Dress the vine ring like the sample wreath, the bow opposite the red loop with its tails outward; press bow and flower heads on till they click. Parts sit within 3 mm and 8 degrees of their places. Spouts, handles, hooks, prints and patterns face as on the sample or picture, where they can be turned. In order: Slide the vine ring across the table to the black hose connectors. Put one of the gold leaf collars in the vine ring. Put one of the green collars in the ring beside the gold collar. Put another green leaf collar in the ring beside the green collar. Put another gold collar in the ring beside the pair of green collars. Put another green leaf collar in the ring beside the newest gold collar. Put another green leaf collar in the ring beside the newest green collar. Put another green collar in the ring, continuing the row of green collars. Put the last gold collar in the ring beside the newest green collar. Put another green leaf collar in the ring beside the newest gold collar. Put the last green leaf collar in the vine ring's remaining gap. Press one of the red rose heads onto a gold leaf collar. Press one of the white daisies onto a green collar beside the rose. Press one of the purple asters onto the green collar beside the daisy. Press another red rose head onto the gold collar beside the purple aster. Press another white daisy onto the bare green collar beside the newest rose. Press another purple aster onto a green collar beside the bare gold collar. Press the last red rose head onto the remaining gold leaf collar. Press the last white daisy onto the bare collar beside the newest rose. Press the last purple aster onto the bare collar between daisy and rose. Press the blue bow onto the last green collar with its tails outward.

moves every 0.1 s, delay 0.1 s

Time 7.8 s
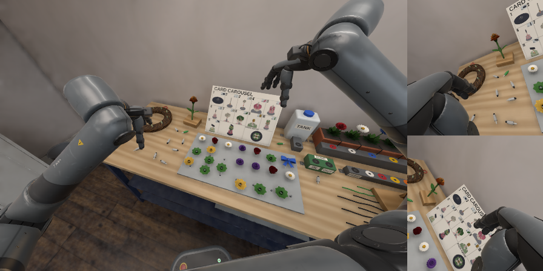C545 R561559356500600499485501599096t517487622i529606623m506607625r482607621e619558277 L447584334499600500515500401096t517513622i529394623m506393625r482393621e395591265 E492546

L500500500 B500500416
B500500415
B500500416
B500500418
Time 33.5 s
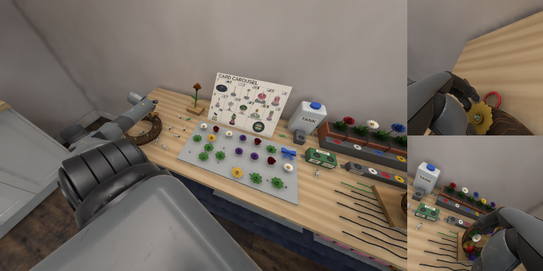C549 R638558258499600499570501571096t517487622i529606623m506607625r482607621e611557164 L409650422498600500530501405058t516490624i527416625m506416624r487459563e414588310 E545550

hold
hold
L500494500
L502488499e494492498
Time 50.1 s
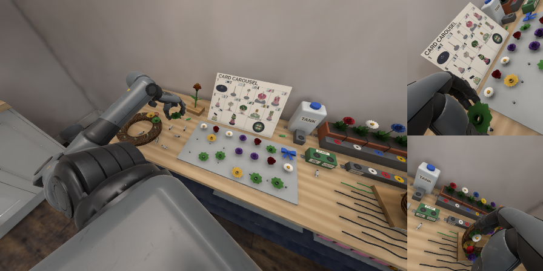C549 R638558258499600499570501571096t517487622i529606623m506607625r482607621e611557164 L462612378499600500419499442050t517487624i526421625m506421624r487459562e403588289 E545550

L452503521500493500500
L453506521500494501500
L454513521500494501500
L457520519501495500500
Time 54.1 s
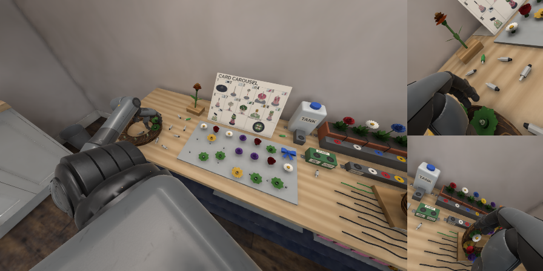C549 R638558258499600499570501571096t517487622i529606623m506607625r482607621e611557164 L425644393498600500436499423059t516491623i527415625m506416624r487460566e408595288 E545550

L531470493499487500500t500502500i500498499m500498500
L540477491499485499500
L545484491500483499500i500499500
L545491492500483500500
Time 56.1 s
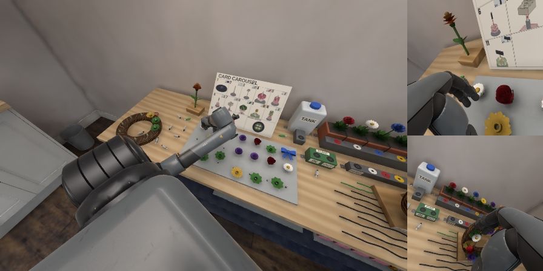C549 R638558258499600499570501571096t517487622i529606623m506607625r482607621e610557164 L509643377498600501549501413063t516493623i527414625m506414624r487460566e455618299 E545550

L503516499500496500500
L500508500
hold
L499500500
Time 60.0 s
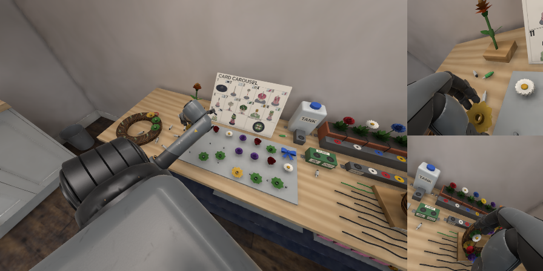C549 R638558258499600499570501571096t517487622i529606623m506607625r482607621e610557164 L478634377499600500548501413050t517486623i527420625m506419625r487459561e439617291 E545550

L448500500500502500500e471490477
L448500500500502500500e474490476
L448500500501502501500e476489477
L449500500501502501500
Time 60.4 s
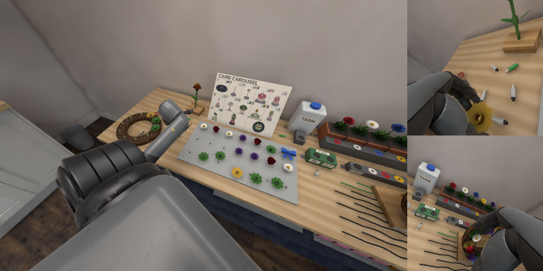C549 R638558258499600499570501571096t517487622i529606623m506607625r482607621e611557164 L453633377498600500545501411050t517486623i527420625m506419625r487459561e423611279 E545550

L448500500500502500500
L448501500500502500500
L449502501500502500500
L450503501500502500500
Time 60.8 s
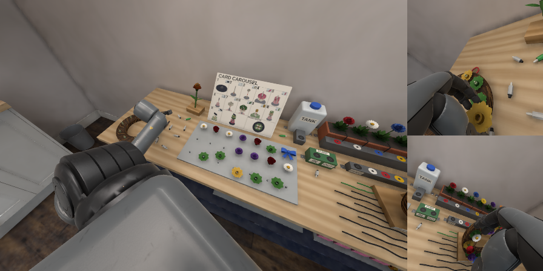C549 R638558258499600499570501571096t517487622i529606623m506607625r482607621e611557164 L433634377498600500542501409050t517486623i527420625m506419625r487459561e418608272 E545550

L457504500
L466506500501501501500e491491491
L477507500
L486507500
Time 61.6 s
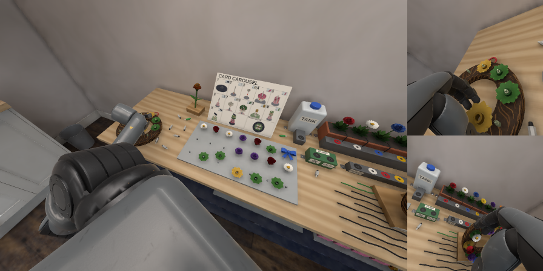C549 R638558258499600499570501571096t517487622i529606623m506607625r482607621e610557164 L413637377498600500540501408050t517487624i527420625m506419625r487459561e413603266 E545550

hold
hold
hold
L501500500
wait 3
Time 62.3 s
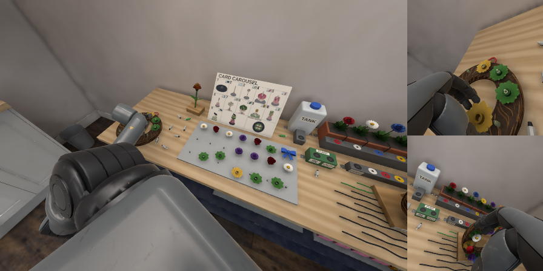C549 R638558258499600499570501571096t517487622i529606623m506607625r482607621e610557164 L413637377498600500540501408050t517487624i527420625m506419625r487459561e413603266 E545550

L502505501
L504511502
L505517502500501500500
L505520502
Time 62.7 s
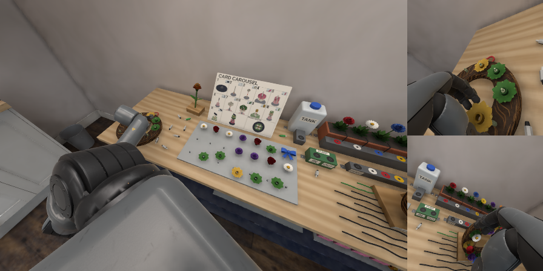C549 R638558258499600499570501571096t517487622i529606623m506607625r482607621e611557164 L415641378498600500540501408050t517487624i527420625m506419625r487459561e414604266 E545550

L503519501
L501515500
L500512500
L500510500t500497500i500501500
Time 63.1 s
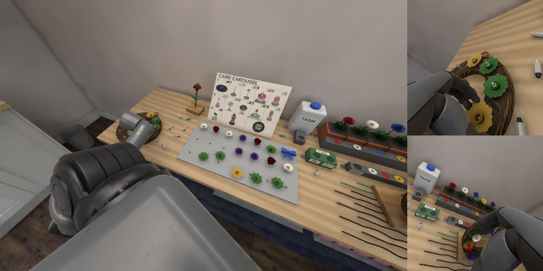C549 R638558258499600499570501571096t517487622i529606623m506607625r482607621e611557164 L416649378498600500539501408050t517487624i527420625m506419625r487459561e416606266 E545550

L500506500t500499500m500501500
Lt500501500i500499500m500499500
Lt500501500i500498500m500498500
Lt500502500i500497500m500498500
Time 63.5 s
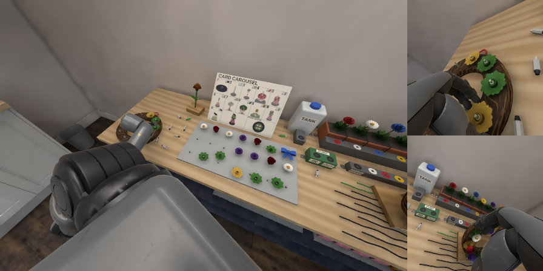C549 R638558258499600499570501571096t517487622i529606623m506607625r482607621e611557164 L416650378498600500539501408052t517488624i527419625m506419625r487459561e417606266 E545550

Lt500503500i500497500m500497500
Li500497500r500500501
Lr500501503
Lr500501504
hold
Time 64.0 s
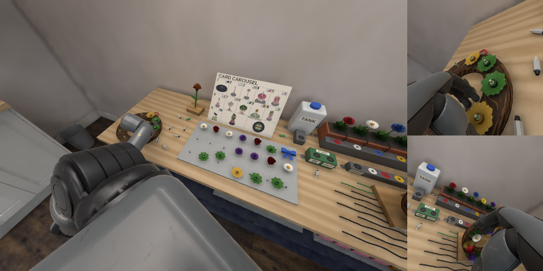C549 R638558258499600499570501571096t517487622i529606623m506607625r482607621e611557164 L416650378498600500539501408058t517490624i527416625m506416625r487459562e417606266 E545550

Lr500500502
hold
Lr500500501
L500499500
L500494500
L502489499500501500500
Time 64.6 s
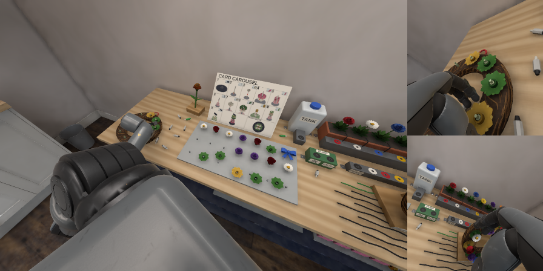C549 R638558258499600499570501571096t517487622i529606623m506607625r482607621e611557164 L416650378498600500539501408059t517491624i527415625m506415625r487460566e416606266 E545550

L511486495500503499500
L522486490499505499500t500502500i500498500m500498500
L533489486499507500500
L541492483500509501500e500498489
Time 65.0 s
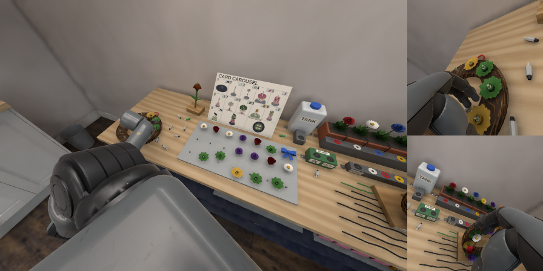C549 R638558258499600499570501571096t517487622i529606623m506607625r482607621e611557164 L422644375498600500534500406060t517491624i527414625m506415625r487460566e416606263 E545550

L546495482500511500500e500498489
L546498481500512500500e501500490
L546499481500513499500
L546500481499514499500
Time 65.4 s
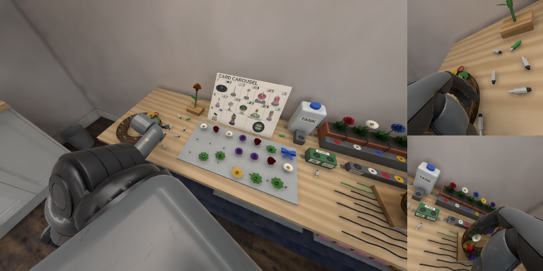C549 R638558258499600499570501571096t517487622i529606623m506607625r482607621e610557164 L439642369498600501521501402062t517492624i527414625m506414625r487460566e416605260 E545550

L546500481499514500500
L546500481500513500500
L547500481500514500500
L547500481500514499500e501501504
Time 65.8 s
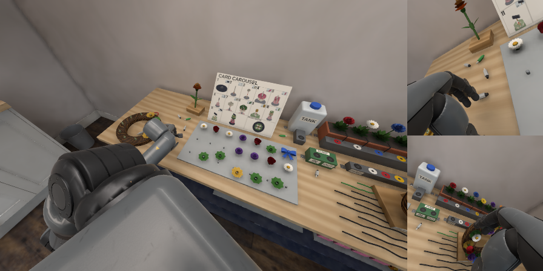C549 R638558258499600499570501571096t517487622i529606623m506607625r482607621e611557164 L462642359498600501498501400062t517492624i527414625m506414625r487460566e418606258 E545550

L546501481499513499500
L545502481499512500500
L545503482500512500500
L543506482500511499500
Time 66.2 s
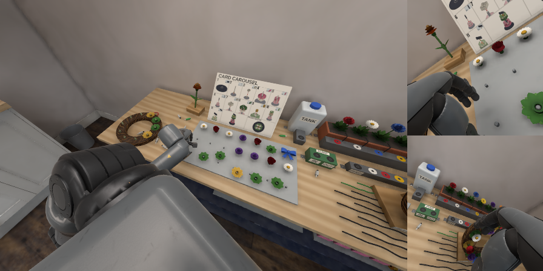C549 R638558258499600499570501571096t517487622i529606623m506607625r482607621e611557164 L480643352498600500480500402062t517492624i527414625m506414625r487460566e419608260 E545550

L537509485500508499500
L530510488500506500500
L519510492499504500500
L509510496499503499500
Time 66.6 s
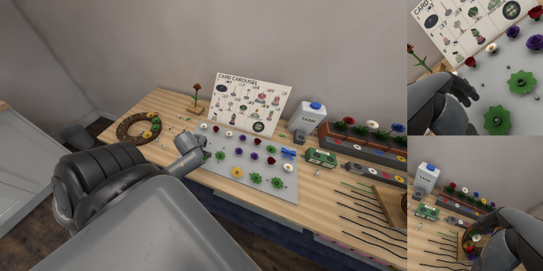C549 R638558258499600499570501571096t517487622i529606623m506607625r482607621e610557164 L498647345498600501467500406062t517492624i527414625m506414625r487460566e424612264 E545550

L503506499
hold
hold
hold
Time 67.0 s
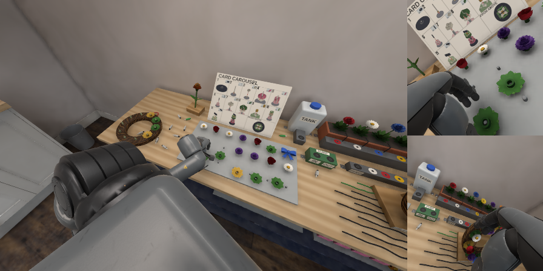C549 R638558258499600499570501571096t517487622i529606623m506607625r482607621e610557164 L499649345499600500465500406062t517492624i527414625m506414625r487460566e424612263 E545550

hold
hold
L499500500
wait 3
L500506500
L500513500
L500515500
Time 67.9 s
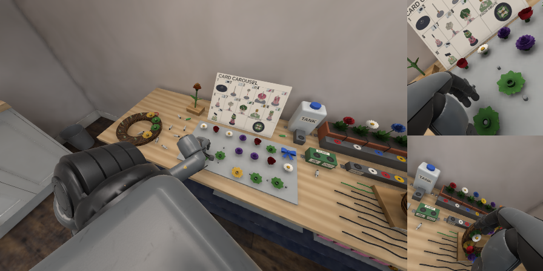C549 R638558258499600499570501571096t517487622i529606623m506607625r482607621e610557164 L499650345499600500465500406062t517492624i527414625m506414625r487460566e424611263 E545550

L500513500e499499500
L500508500
L500503500
hold
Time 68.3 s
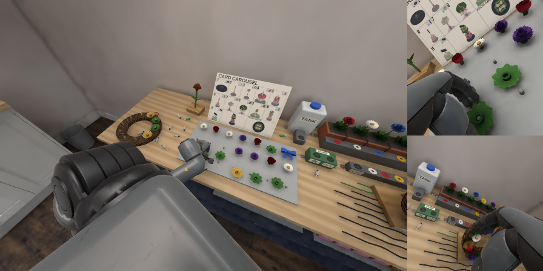C549 R638558258499600499570501571096t517487622i529606623m506607625r482607621e611557164 L499655345499600500465500406062t517492624i527414625m506414625r487460566e424611263 E545550

Lt500497500i500502500m500503500
Lt500495500i499508500m500505500
Li499510500
Lt500496500i500505500m500505500
Lt500501500m500505500
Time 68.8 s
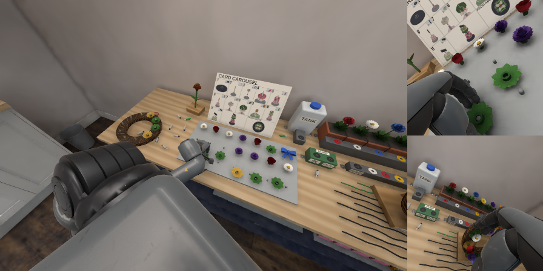C549 R638558258499600499570501571096t517487622i529606623m506607625r482607621e610557164 L499655345499600500465500406053t517489624i526421625m506417625r487460566e424611263 E545550

Lm500505500
Lt500497500i500503500m500500499r500500499
Lt500495500r500500498
Lt500494500i500503500m500500499r500500497
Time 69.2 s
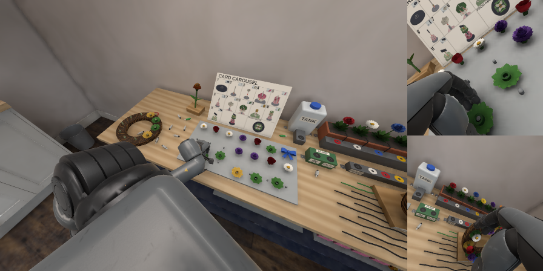C549 R638558258499600499570501571096t517487622i529606623m506607625r482607621e610557164 L499655345499600500465500406052t517489624i526421625m506421625r487460566e424611263 E545550

Lm500502500r500500497
hold
Lr500499498
Lm500501500
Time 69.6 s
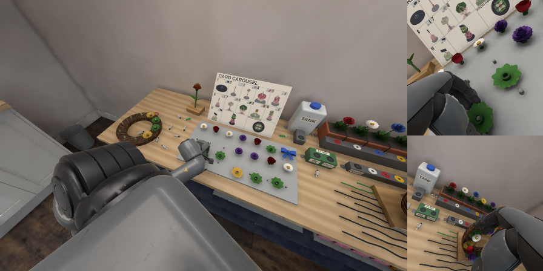C549 R638558258499600499570501571096t517487622i529606623m506607625r482607621e611557164 L499655345499600500465500406050t517488624i526422625m506420624r487460563e424611263 E545550

L500499500
L500494500
L499488501500499500500
L497479502500498500500
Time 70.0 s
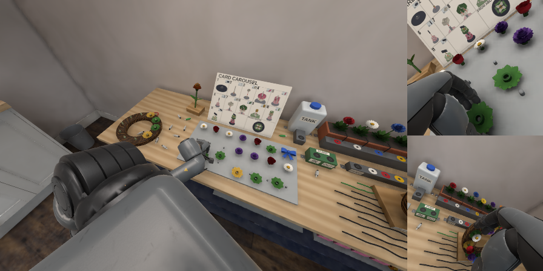C549 R638558258499600499570501571096t517487622i529606623m506607625r482607621e611557164 L499653345499600500466500406050t517488624i526422625m506420624r487459561e424611263 E545550

L493471505500497500500
L484467512500495501500
L475468519500493501500
L466474524500492500500
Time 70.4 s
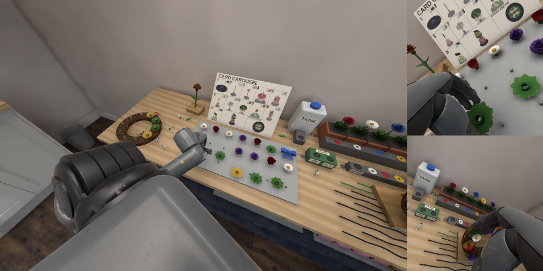C549 R638558258499600499570501571096t517487622i529606623m506607625r482607621e610557164 L494641349498600501471500404050t517488624i526422625m506420624r487459561e423611265 E545550

L461482526500492500500
L457489526500491500500
L455494525500491500500e491493500
L454497523500490500500e491493498
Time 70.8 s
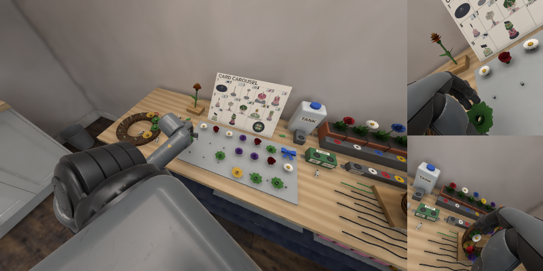C549 R638558258499600499570501571096t517487622i529606623m506607625r482607621e610557164 L476634359499600500484500401050t517488624i526422625m506420624r487459561e421610267 E545550

L454499520501490501500e493495497
L451500518501489501500e494496495
L450500516500489500500
L451500513500490500500
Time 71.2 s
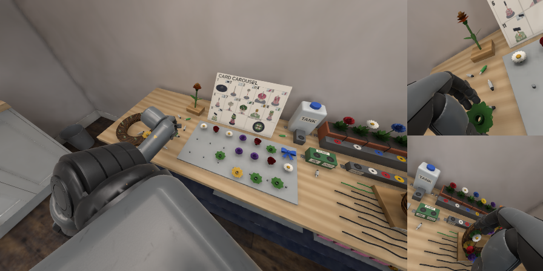C549 R638558258499600499570501571096t517487622i529606623m506607625r482607621e610557164 L456633368499600500499500400050t517488624i526422625m506420624r487459561e418607265 E545550

L450500510500490501500
L449500507500489501500
L449500506501490500500
L449500503501491500500
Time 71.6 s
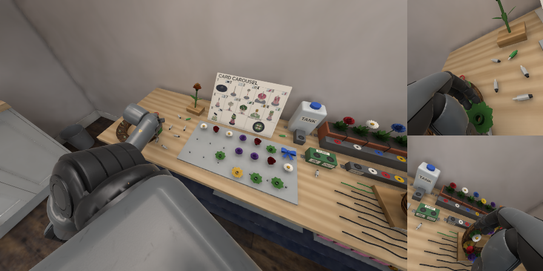C549 R638558258499600499570501571096t517487622i529606623m506607625r482607621e610557164 L431633372499600500517500401050t517488624i526422625m506420624r487459561e415605263 E545550

L449501500500491501500
L449502498500491501500
L451503496500493500500
L458505495500494500500t502496500e493492492
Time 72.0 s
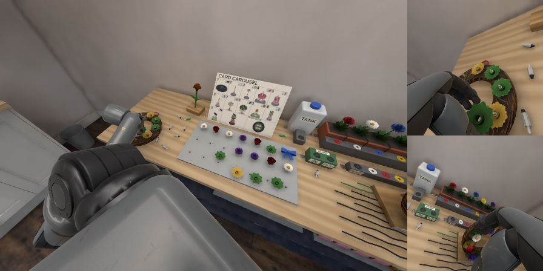C549 R638558258499600499570501571096t517487622i529606623m506607625r482607621e611557164 L409634371499600499528500404050t517488624i526422625m506420624r487459561e413602260 E545550

L466506495500495500500
L477507497
L488507498501499501500
L495505499
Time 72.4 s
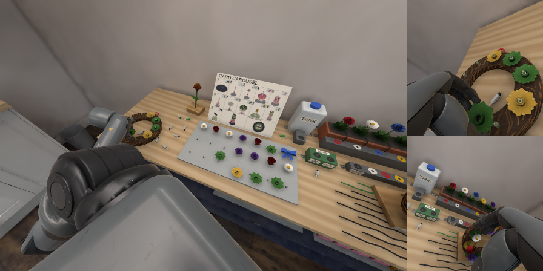C549 R638558258499600499570501571096t517487622i529606623m506607625r482607621e611557164 L398637370499600500533500406050t518488624i526422625m506420624r487459561e412600258 E545550

hold
Lt499496500
hold
hold
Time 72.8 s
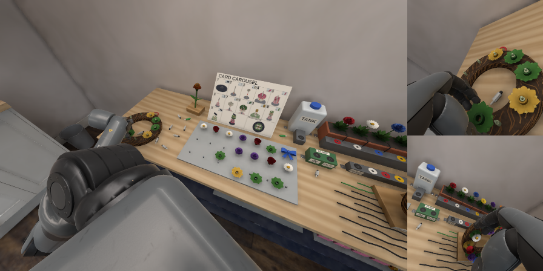C549 R638558258499600499570501571096t517487622i529606623m506607625r482607621e611557164 L398637370498600500533501406050t517488624i526422625m506420624r487459561e412601257 E545550

hold
L503504501500499500500
L506510502
L506517503499499500500
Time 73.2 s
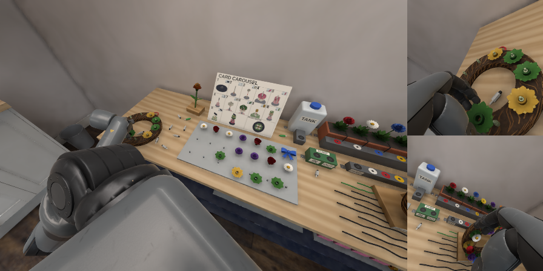C549 R638558258499600499570501571096t517487622i529606623m506607625r482607621e611557164 L398639370498600500534501406050t517488624i526422625m506420624r487459561e412601258 E545550

L505521503
L504519502
L501515500
L500511500
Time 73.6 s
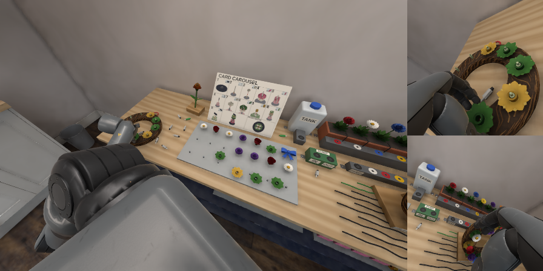C549 R638558258499600499570501571096t517487622i529606623m506607625r482607621e611557164 L400647371498600499534500406050t517488624i526422625m506420624r487459561e415604259 E545550

L500510499t501497500
L500506500t500499500i500501500
Lt500501500i500499500m500499500
Lt500501500i500498500m500498500
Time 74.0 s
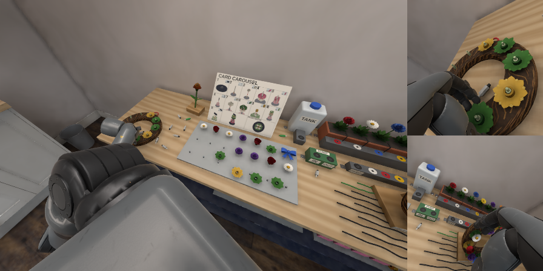C549 R638558258499600499570501571096t517487622i529606623m506607625r482607621e611557164 L400650371498600499534500406051t517488624i526421625m506420624r487459561e416605259 E545550

Lt500502500i500498500m500497500
Lt500503500i500497500m500497500
Li500496500m500497500r500500501
Lt500501500i500496500r500501503
